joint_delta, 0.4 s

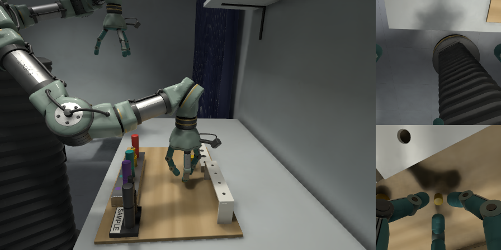R joints 23 45 1 78 90 -132 -143, 439 -542 39, 0 1 -100, -100 -4 0, 26, tips 0 -22 146, 18 11 147, -18 10 146. L joints 106 10 -85 92 -114 119 -46, 452 -25 361, 0 0 -100, 0 -100 0, 142, tips 0 82 147, 71 -41 147, -71 -41 147. Torso joints 481. Base. Camera 76 -1011 400, 58 74 -33, 79 -61 4

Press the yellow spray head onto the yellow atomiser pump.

R494489503485467530470501t500500500i500500500m500500500 B500500500
